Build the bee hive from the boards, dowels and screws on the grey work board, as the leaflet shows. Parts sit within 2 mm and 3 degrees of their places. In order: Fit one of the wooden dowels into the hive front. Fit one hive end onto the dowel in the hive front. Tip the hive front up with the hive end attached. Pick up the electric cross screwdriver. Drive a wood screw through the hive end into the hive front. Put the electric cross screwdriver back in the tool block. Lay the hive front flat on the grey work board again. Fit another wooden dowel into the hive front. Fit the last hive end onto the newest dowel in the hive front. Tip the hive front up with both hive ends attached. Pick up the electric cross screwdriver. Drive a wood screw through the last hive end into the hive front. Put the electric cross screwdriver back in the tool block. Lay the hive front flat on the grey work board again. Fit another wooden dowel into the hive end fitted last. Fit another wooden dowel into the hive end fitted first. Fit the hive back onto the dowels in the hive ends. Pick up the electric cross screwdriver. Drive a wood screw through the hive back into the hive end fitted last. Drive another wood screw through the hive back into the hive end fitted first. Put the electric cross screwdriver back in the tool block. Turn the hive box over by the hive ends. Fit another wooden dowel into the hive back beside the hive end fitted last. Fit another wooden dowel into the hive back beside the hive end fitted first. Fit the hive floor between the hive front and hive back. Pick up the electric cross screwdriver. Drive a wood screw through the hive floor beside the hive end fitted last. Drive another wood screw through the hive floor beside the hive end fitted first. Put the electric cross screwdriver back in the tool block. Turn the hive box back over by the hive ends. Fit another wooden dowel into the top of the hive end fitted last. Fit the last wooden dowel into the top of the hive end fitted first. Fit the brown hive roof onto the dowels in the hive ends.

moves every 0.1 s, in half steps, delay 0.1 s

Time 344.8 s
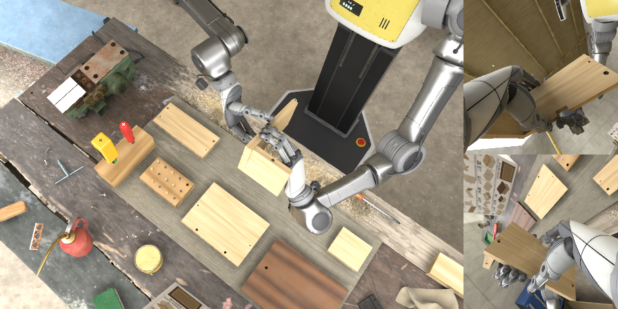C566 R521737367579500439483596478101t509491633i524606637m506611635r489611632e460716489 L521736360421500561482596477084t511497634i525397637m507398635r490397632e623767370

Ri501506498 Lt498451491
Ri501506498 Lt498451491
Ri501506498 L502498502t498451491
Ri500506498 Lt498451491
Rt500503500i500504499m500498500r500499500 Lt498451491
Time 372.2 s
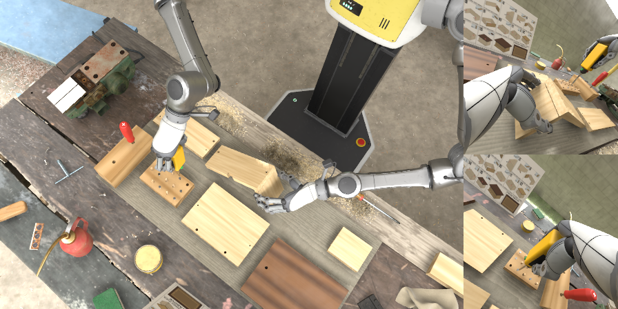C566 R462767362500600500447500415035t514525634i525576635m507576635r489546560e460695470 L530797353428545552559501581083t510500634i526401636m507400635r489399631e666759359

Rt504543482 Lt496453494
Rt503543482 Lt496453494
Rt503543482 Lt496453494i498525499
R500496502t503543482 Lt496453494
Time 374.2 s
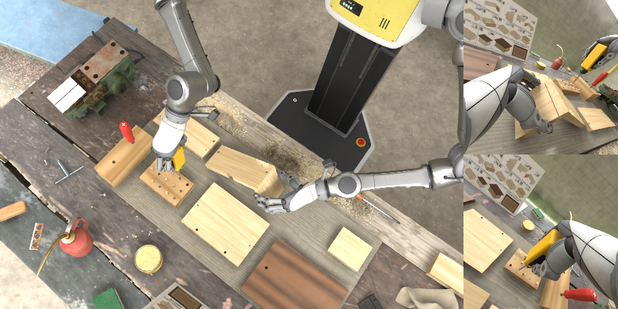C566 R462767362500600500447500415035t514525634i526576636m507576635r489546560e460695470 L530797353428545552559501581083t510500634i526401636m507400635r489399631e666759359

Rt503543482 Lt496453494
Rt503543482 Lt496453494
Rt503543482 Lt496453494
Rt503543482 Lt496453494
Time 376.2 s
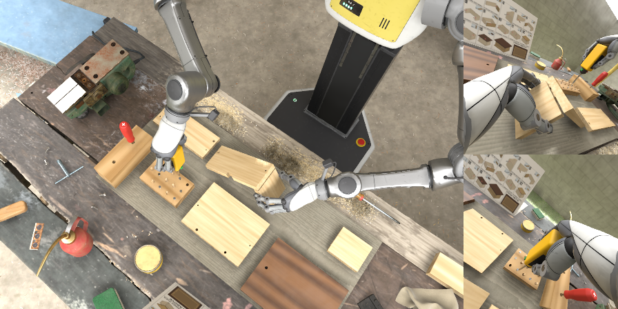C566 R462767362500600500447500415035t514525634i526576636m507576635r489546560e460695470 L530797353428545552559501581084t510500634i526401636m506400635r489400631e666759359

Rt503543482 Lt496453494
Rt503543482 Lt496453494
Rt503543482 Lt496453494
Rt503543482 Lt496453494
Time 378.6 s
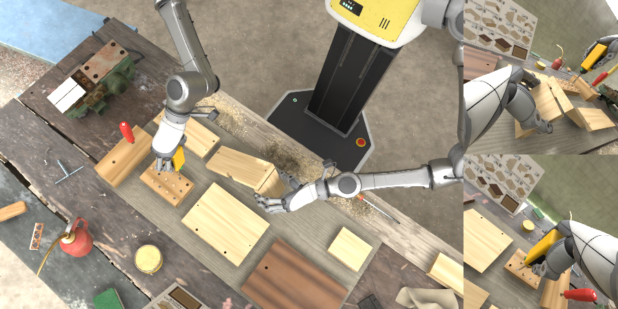C566 R462767362500600500447500415035t514525634i526576636m507576635r489546560e460695470 L530797353428545552559501581084t510500634i526401636m507400635r489400631e666760359

Rt503543482 Lt496453494
Rt503543482 Lt496453494
Rt503543482 Lt497453494
Rt503543482 Lt497453494m499514499
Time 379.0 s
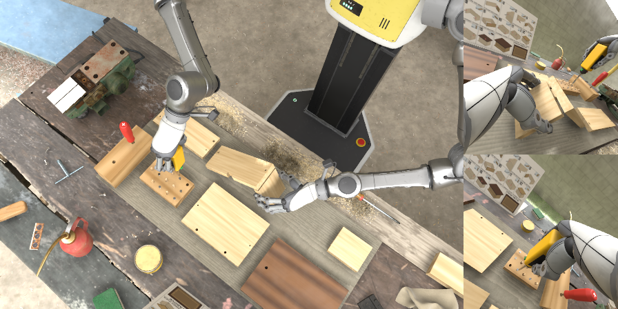C566 R462767362500600500447500415035t514525634i526576636m507576635r489546560e460695470 L530797353428545552559501581083t510500634i526401636m507400635r489400631e666760359

Rt503543482 Lt497453494
Rt503543482 Lt497453494
Rt503543482 Lt497453494
Rt503543482 Lt497453494
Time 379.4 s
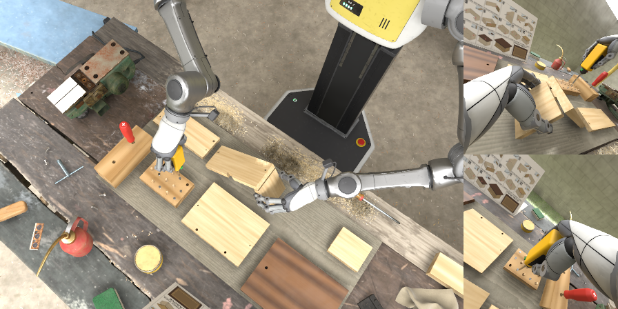C566 R462767362500600500447500415035t514525634i526576636m507576635r489546560e460695470 L530797353428545552559501581083t510500634i526401636m506400635r489400631e666759359

Rt503543482 Lt497453494
Rt503543482 Lt497453494
Rt503543482 Lt497453494
Rt503543482 Lt497453494
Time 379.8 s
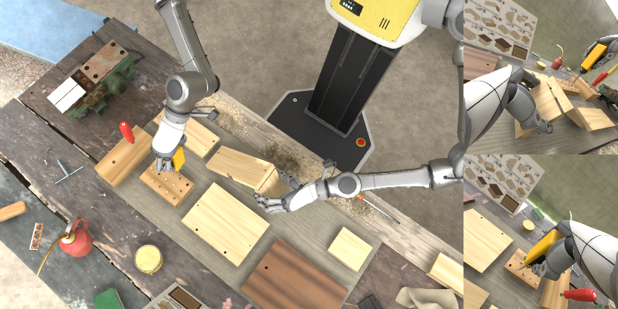C566 R462767362500600500447500415035t514525634i526576636m507576635r489546560e460695470 L530797353428545552559501581084t510500634i526401636m506400635r489400631e666759359

Rt503543482 Lt497453494m500514499
Rt503543482 Lt497453494
Rt503543482 Lt497453494
Rt503543482 Lt497453494
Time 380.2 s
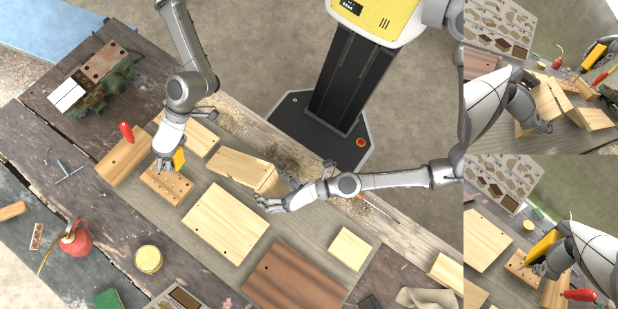C566 R462767362500600500447500415035t514525634i526576636m507576635r489546560e460695470 L530797353428545552559501581083t510500634i526401636m507400635r489400631e666759359

Rt503543482 Lt497453494
Rt503543482 Lt497453494
Rt503543482 Lt497453494
Rt503543482e501494494 Lt497453494
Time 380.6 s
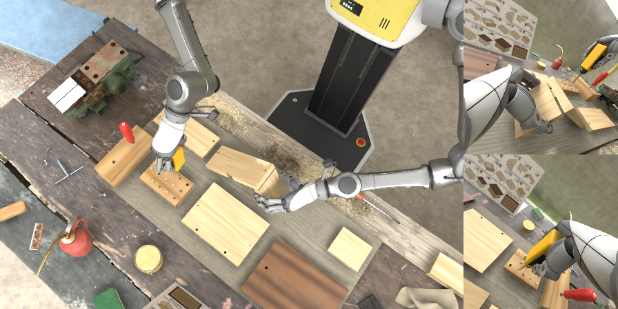C566 R462767362500600500447500415035t514525634i526576636m507576635r489546560e460695470 L530797353428545552559501581084t510500634i526401636m507400635r489400631e666759359

Rt503543482e502468486 Lt497453494
Rt503543482i497475492e507442477 Lt497453494
R502492502t503543482e510430472 Lt497453494
Rt503543482e514436468 Lt497453494
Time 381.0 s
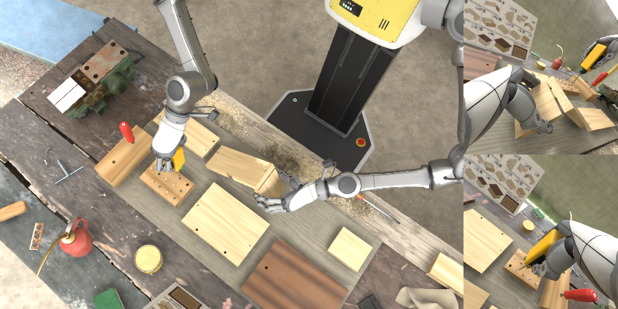C566 R462767362500600500447500415035t514525634i526576635m507576635r489546560e461684467 L530797353428545552559501581083t510500634i526401636m507400635r489400631e666760358

Rt503543482e516438470 Lt497453494
Rt503543482i496476492e520442465 Lt497453494
Rt503543482e523444463 Lt497453494
Rt503543482e527444460 Lt497453494
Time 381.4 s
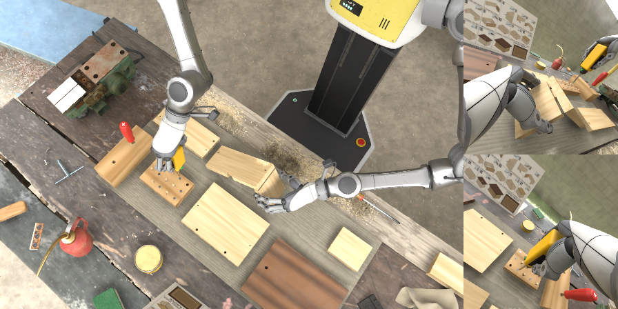C566 R462767362500600500447500415035t514525634i525576635m507576635r489546560e465671461 L530797353428545552559501581083t510500634i526401636m507400635r489400631e666760358

Rt503543482e522460469 Lt497453494
Rt503543482 Lt497453494
Rt503543482 Lt497453494
Rt503543482 Lt497453494
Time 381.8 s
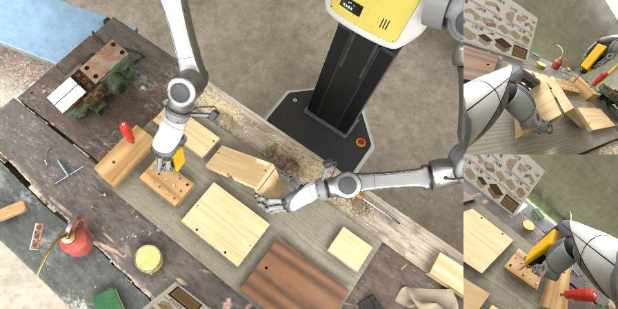C566 R462767362500600500446500416035t514525634i525576635m507576635r489546560e467666458 L530797353428545552559501581083t510500634i526401636m507400635r489400631e666760358

Rt503543482 Lt497453494
Rt503543482 Lt497453494
R502500502498500500500t503543482 L502498502498498500500t497453494
R503508504496500499500t502543482e496516501 L503498504498496500500t497453494
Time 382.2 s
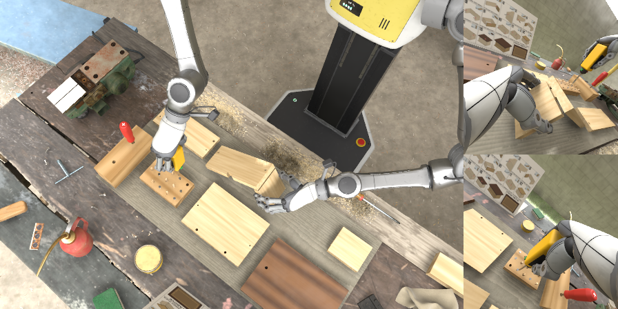C566 R462767362500600500447500415035t514525634i525576635m507576635r489546560e467666458 L530797353428545552559501581083t510500634i526401636m507400635r489400631e666760358

R501508504496500499500t502543482e496516501 L501498504498496502500t497453494
R501506504t502543482e498512498 Lt497453494
R502502502t502543482e501506494 Lt497453494
R502502502t502543482e501510492 Lt497453494
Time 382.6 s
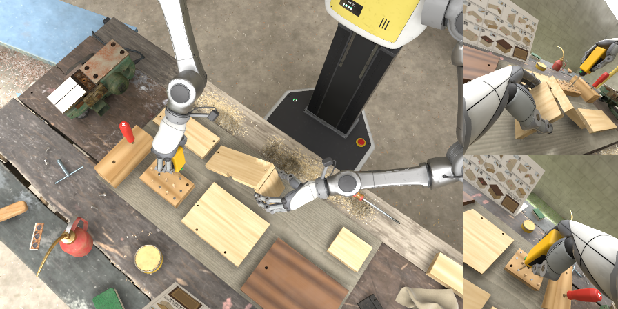C566 R462769362501600498447499415035t514525634i525576635m507576635r489546560e466669459 L530797354426545550557503582083t510500634i526401636m507400635r489400631e667761360

R502500502t502543482e501506494 Lt497453494
R501502504t502543482e501506494 Lt497453494i497526499
Rt502543482e501506494 Lt497453494
R502500502t502543482 Lt497453494
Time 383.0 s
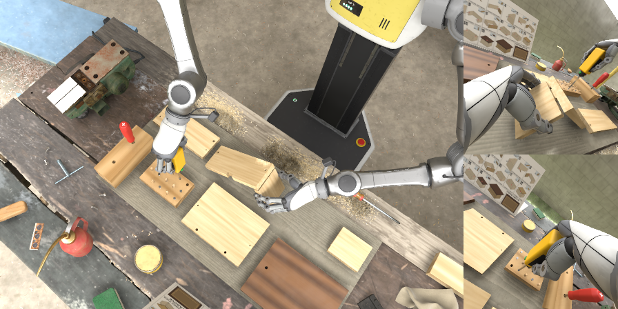C566 R462770362501600498447499415035t514525634i525576635m507576635r489546560e466670459 L530797354426545550557503582084t510500634i525401636m507400635r489400631e667761360

R502500502t502543482 Lt497453494
Rt502543482 Lt497453494
R501502504t502543482 Lt497453494
Rt502543482 Lt497453494
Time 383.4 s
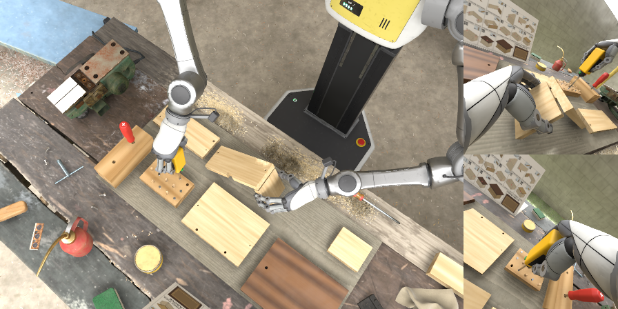C566 R462770362501600498447499415035t514525634i525576635m507576635r489546560e466670459 L530797354426545550557503582084t510500634i525401636m506400635r489400631e667761360

Rt502543482 Lt497453494
Rt502543482 Lt497453494
R502500502t502543482 Lt497453494i499526499
R502496502t502543482 Lt497453494
